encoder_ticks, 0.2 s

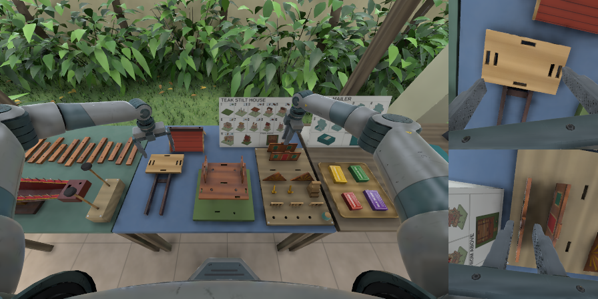R joints 74 32 -90 53 -96 74 -68, 755 -341 885, 0 0 -100, -100 0 0, 32. L joints 83 43 -108 83 87 -67 61, 660 331 901, 0 0 -100, 34 -94 0, 128. Torso joints 829. Base. Head 0 50. Camera 135 0 1549, 64 0 -77, 0 -100 0
2891,2407,1018,2654,958,2894,1278,32,2996,2538,820,2993,3042,1283,2747,128,829,0,0,2048,2048,2616

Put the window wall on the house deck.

2881,2399,1018,2637,957,2884,1270,32,2996,2538,820,2993,3042,1283,2747,128,828,0,0,2048,2048,2616
